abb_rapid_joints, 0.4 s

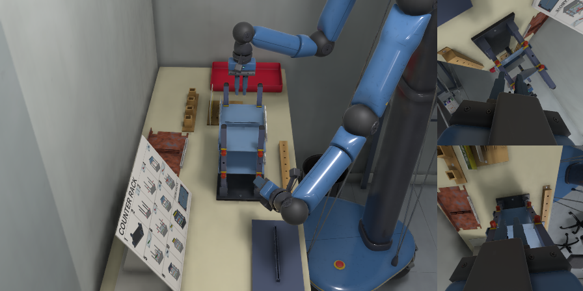R joints -13 12 101 4 -111 110, 495 -107 257, 3 7 -100, -99 10 -2, 16. L joints 40 23 44 60 -103 9, 480 304 175, 24 -90 -36, 70 -10 71, 24. Torso joints 832. Base. Camera 717 1419 1246, -7 -77 -63, -100 10 0
T_ROB_R: MoveAbsJ [-12.9,12.1,101.2,3.7,-110.7,109.9], vmax, fine, tool0;
T_ROB_R: g_MoveTo 16.4;
T_ROB_L: MoveAbsJ [39.9,22.8,44.0,59.9,-102.8,9.4], vmax, fine, tool0;
T_ROB_L: g_MoveTo 24.4;
Set_torso [831.5];
Set_base [0.0,0.0,0.0];

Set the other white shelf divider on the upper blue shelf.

T_ROB_R: MoveAbsJ [-2.5,11.9,95.5,-1.0,-106.3,98.8], vmax, fine, tool0;
T_ROB_L: MoveAbsJ [39.9,22.8,43.9,59.9,-102.7,9.3], vmax, fine, tool0;
